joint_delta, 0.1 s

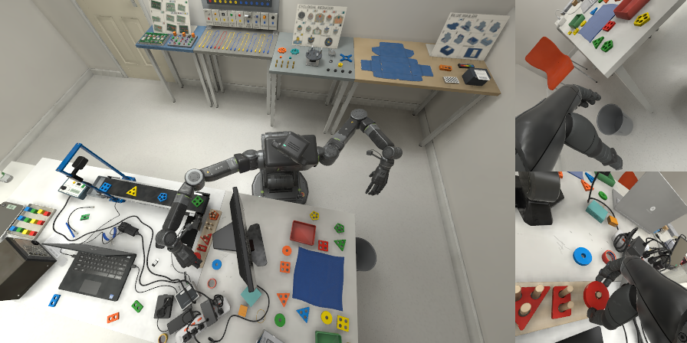R joints -45 114 60 54 133 -71 -61, 599 -538 62, 0 0 -100, 77 64 0, 45, tips 15 17 124, 24 77 125, 5 77 125, -10 43 56, -22 42 51. L joints 105 140 -74 127 123 -69 -39, 247 471 73, 1 0 -100, -91 42 0, 96, tips 15 12 123, 21 -106 124, 4 -106 125, -13 -107 122, -28 -104 102. Torso joints 85. Base. Camera 700 -180 1163, -47 -1 -88, 5 100 -3

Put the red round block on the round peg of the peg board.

R495497499505501507498485t501517497i499492499m500493499r500500500l500500500 B500500500
